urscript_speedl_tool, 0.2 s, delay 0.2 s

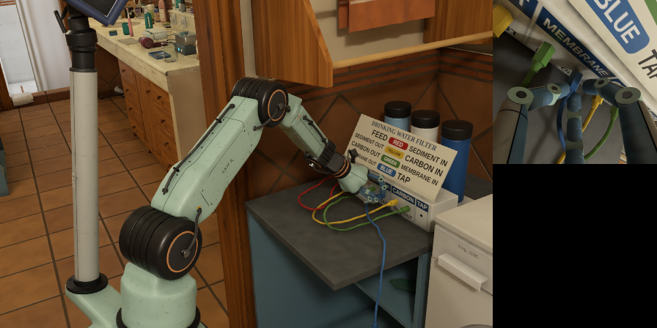R 339 716 1305, 70 70 18, 47 -26 -84, 12, tips 0 -16 145, 17 10 147, -6 2 148. Base. Camera 1487, -3 41 91, 100 7 0

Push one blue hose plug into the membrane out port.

speedl(in_tool([0.000, 0.000, 0.000, 0.00, 0.00, 0.00]), a=5)
rq_move(208)
set_thumb([0.000, -0.014, 0.004])
set_index([0.000, 0.000, 0.000])
set_middle([-0.016, 0.007, -0.004])
set_base([0.000, 0.000, 0.00])
